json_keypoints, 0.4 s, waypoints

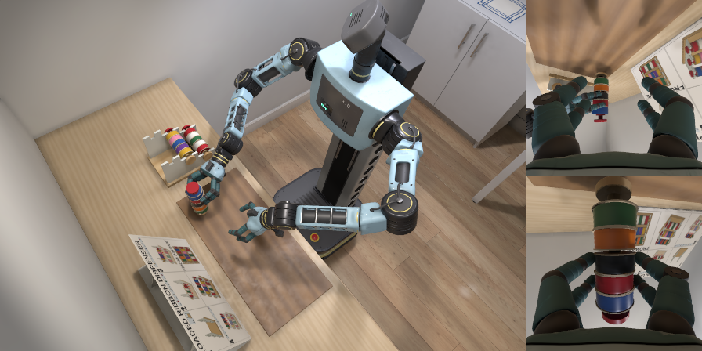R 636 -93 141, 88 34 -35, -33 94 9, 48, tips 19 -31 130, 19 33 131, -19 33 131, -19 -32 131. L 579 98 181, 33 -54 -78, 85 53 0, 72, tips 19 44 131, 19 -44 131, -19 -44 131, -19 44 131. Base. Camera 860 524 1333, -33 -40 -86, -81 59 4
{"right": {"points": [530.6, -133.6, 183.0, 646.7, -125.1, 138.3, 624.5, -61.2, 144.3], "thumb": [18.8, -31.0, 130.4], "index": [18.6, 33.1, 131.3], "middle": [-18.6, 32.8, 130.9], "ring": [-18.6, -32.0, 131.0]}, "left": {"points": [539.3, 162.2, 273.6, 618.5, 122.0, 180.7, 540.3, 73.7, 180.4], "thumb": [18.6, 44.0, 131.3], "index": [18.6, -44.1, 131.4], "middle": [-18.6, -43.6, 131.1], "ring": [-18.6, 43.6, 130.9]}, "base": [0.0, 0.0, 0.000]}

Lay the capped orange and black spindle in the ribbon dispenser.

{"right": {"points": [534.3, -174.2, 234.6, 634.2, -173.4, 162.9, 633.1, -123.7, 181.7], "thumb": [18.7, -9.1, 124.3], "index": [18.6, 1.1, 120.8], "middle": [-18.6, -0.3, 119.3], "ring": [-18.6, 0.8, 120.1]}, "left": {"points": [539.0, 161.3, 273.9, 618.0, 121.2, 180.9, 540.3, 73.1, 180.6], "thumb": [18.6, 43.8, 131.3], "index": [18.6, -43.7, 131.4], "middle": [-18.6, -43.8, 131.7], "ring": [-18.6, 43.8, 131.5]}, "base": [0.0, 0.1, 0.000]}
